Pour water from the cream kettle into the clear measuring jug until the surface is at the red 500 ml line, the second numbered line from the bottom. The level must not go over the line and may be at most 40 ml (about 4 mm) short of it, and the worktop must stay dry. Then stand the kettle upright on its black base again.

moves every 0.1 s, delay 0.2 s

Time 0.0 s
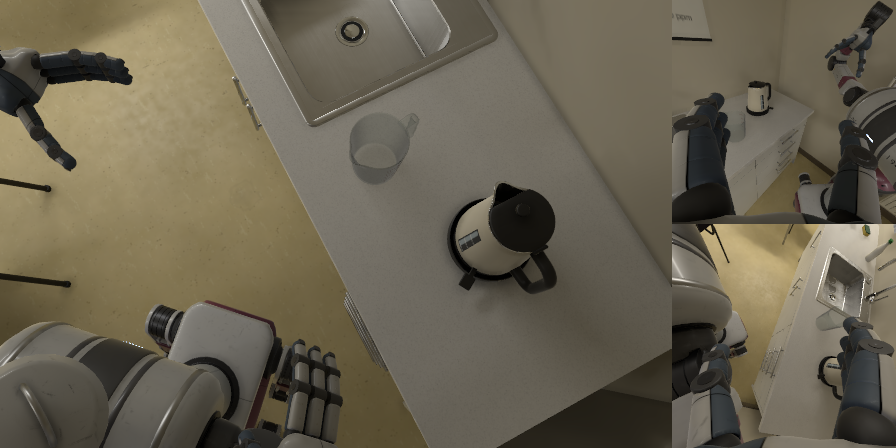C579 R482670228475574563559460570126t500425645i523574647m500574647r477574647e547684169 L414673324591513460461496408126t500576645i523426647m500426647r477426647e304665292

hold
R500502501 L500503501
R501508502e501508503 L500510502e500509502
R501516502499500500500e502516506 L501518502499500500500e499518504
R501523503e503522508 L501525503e498524505
R501527504e504526509 L501528503499500500500e497525506
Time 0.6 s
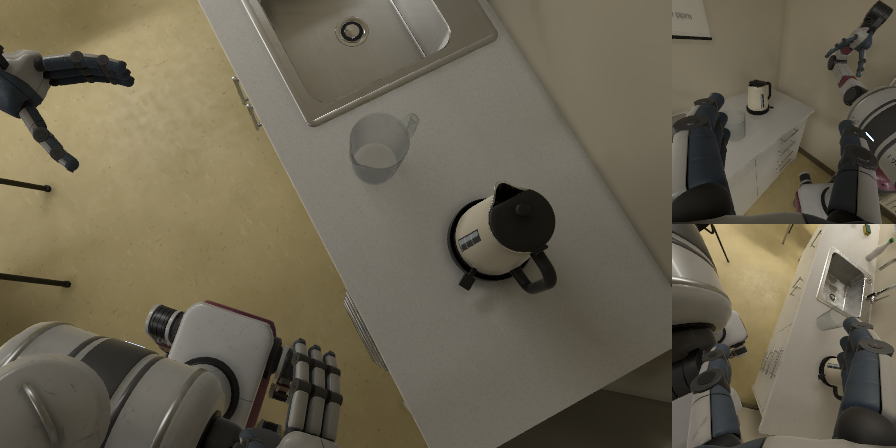C579 R482673228475574563559461570126t500425645i523574647m500574647r477574647e547688170 L415677324591513460461496408126t500576645i523426647m500426647r477426647e304669293

R500525502e504525509 L500526502e497525506
R500522501499500501500e503522510 L501523501e497525506
R500522501e503522511 L500522501e496526506
R500522501e503522511 L500523500e495527507
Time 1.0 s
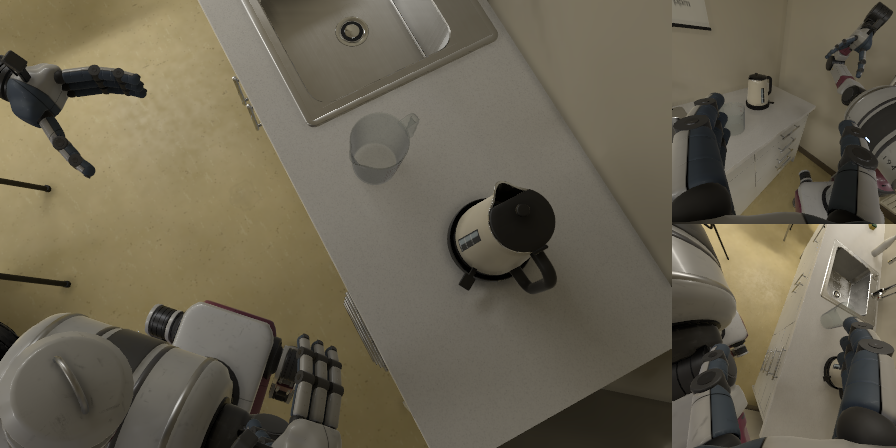C579 R483683229475574562559461570126t500425645i523574647m500574647r477574647e549696173 L415687325591512461461495408126t500576645i523426647m500426647r477426647e303677295

R500520500e503520511 L500520500e495526506
R500520498e503520511 L500519499e495526506
R499519497e503519511 L499517497e494526505
R499514496501500499500e502515511 L499511497501500500500e494525504
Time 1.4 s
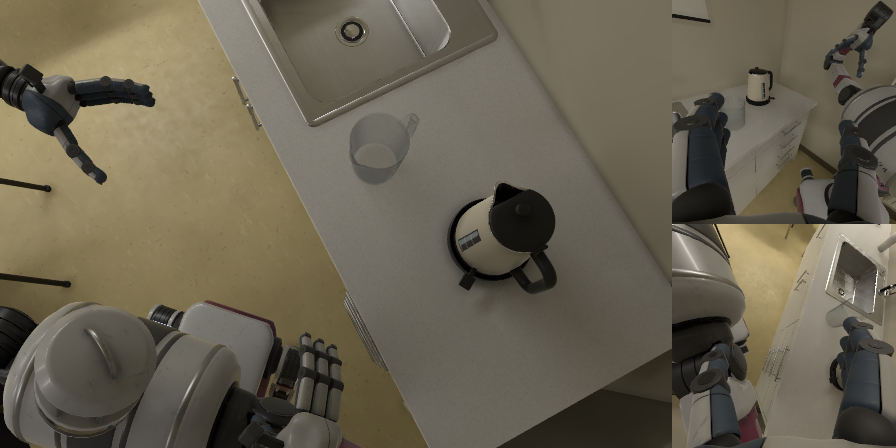C579 R483692229475574562560462570126t500425645i523574647m500574647r477574647e550705177 L415697326591513461461495408126t500576645i523426647m500426647r477426647e301689297

R498507495e500508507 L498503495e495517501
L498499496
R499499498
R500500499
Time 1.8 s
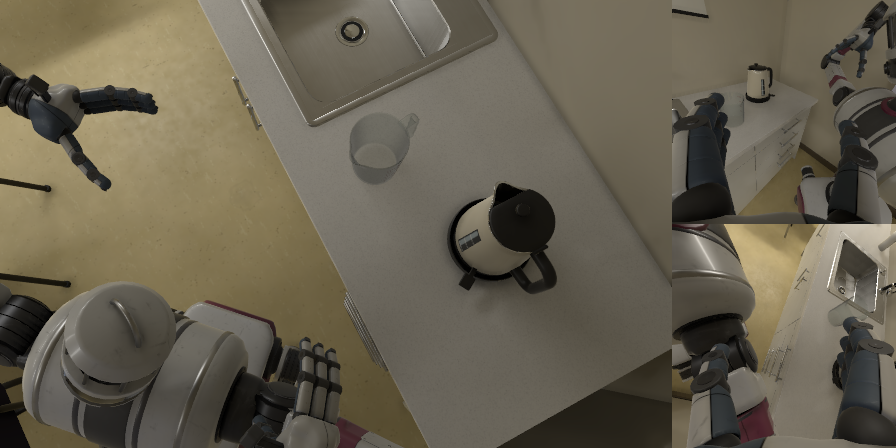C579 R482697228475574563559460570126t500425645i523574647m500574647r477574647e551712182 L414700324591513461461496408126t500576645i523426647m500426647r477426647e298699299

L501502501500500500500
hold
Rt500497499i500503499m500503499r500503499
Rt500489493i500511494m500511494r500511494 L500501500
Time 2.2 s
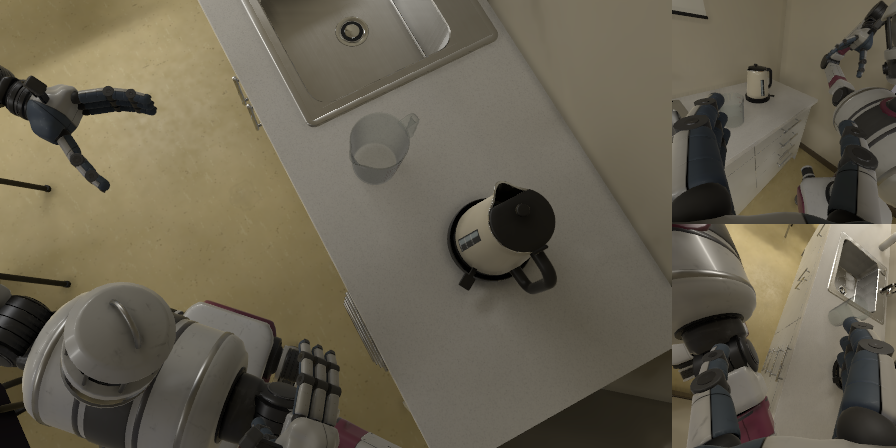C579 R482697228475574563559460570126t500425645i523574647m500574647r477574647e551712182 L414700324591513461461496408126t500576645i523426647m500426647r477426647e298699298

Rt500480486i500521488m500521488r500521488
Rt500476482i500524485m500524485r500524485 L500501501
Rt500480484i500519486m500519486r500519486
Rt500488489i500511491m500511491r500511491
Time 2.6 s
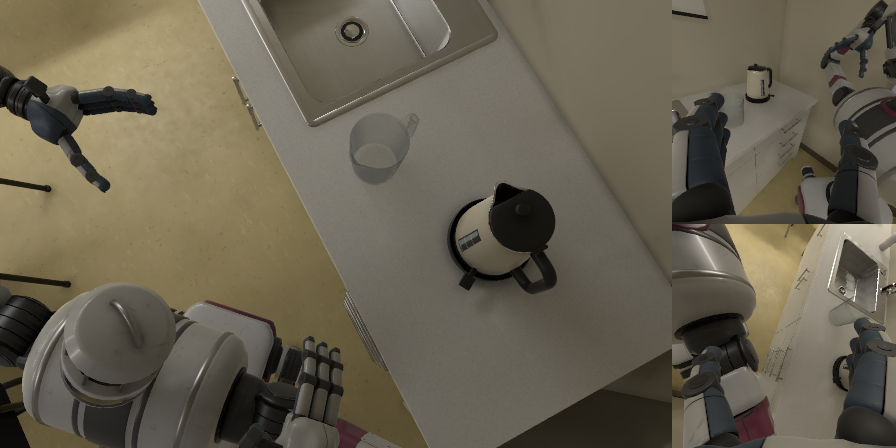C579 R482697228475574563559460570126t500410635i523591637m500591637r477591637e551712182 L414700324591513461461496408126t500576645i523426647m500426647r477426647e298699298

hold
hold
R503500504501500501500 L505503504e503503506
R506500507501501502500 L510506508501500499500e507505512
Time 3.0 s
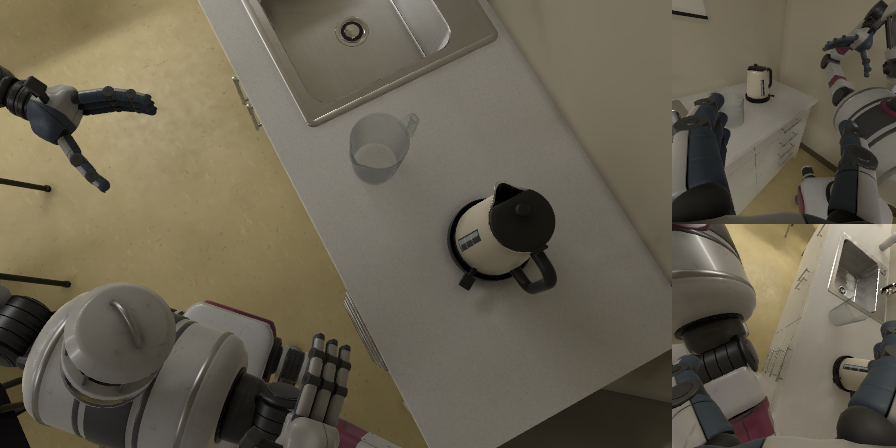C579 R482697228475574563559460570126t500399625i523601629m500601629r477601629e551712182 L414700324591513461461496408126t500576645i523426647m500426647r477426647e298699298

R510500513501503503500 L518511514e512509520
R513499518502504504500 L525514519501499499500e518507524
R517499523503505505500 L532518524502498498500e526501526
R522500527504506506500 L537521528502498498500
